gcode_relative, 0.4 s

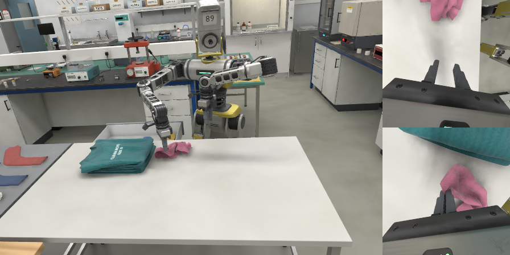R 526 -54 881, 1 0 -100, -66 -75 0, 2. L 367 126 997, 0 0 -100, -100 5 0, 36. Base. Camera 1541 699 1571, -78 -45 -42, -46 88 -8

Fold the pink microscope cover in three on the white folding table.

T1 G91 G1 X-6.5 Y-12.3 Z13.3 A-0.1 B0.1 C15.5 S0.0
T2 G91 G1 X7.4 Y-8.9 Z-3.2 A0.0 B0.0 C0.3 S35.8
